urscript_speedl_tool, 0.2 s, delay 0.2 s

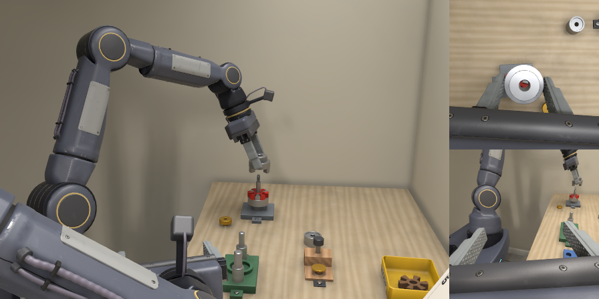R -83 356 670, -22 12 97, 97 -2 23, 110. L 86 409 1269, 40 91 -10, -24 0 -97, 53. Base. Camera 560, 0 29 96, 100 0 0

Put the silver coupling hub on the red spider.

speedl(in_tool([0.000, 0.000, 0.000, 0.00, 0.00, 0.00]), a=5) # right
rq_move(0) # right
speedl(in_tool([-0.007, -0.005, 0.006, 0.00, 0.00, 0.00]), a=5) # left
rq_move(155) # left
set_base([0.000, 0.000, 0.00])
